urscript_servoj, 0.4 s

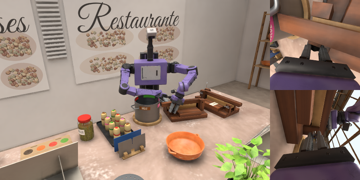R joints 68 10 77 103 -60 106 -42, 517 101 81, 98 19 1, -7 31 95, 18. L joints 98 27 75 61 95 81 -163, 655 127 77, 9 -36 -93, -19 91 -37, 28. Torso joints 634. Base. Camera 1898 -143 752, -93 -1 -37, 0 100 -3
servoj([1.1797, 0.1661, 1.3420, 1.8018, -1.0517, 1.8566, -0.7321]) # right
rq_move(207) # right
servoj([1.7124, 0.4794, 1.3123, 1.0660, 1.6515, 1.4192, -2.8506]) # left
rq_move(178) # left
set_torso([0.634])
set_base([0.000, 0.000, 0.0000])

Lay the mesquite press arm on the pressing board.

servoj([1.1825, 0.1644, 1.3455, 1.7866, -1.0389, 1.8384, -0.7214]) # right
rq_move(255) # right
servoj([1.7110, 0.4785, 1.3121, 1.0648, 1.6511, 1.4176, -2.8508]) # left
rq_move(255) # left
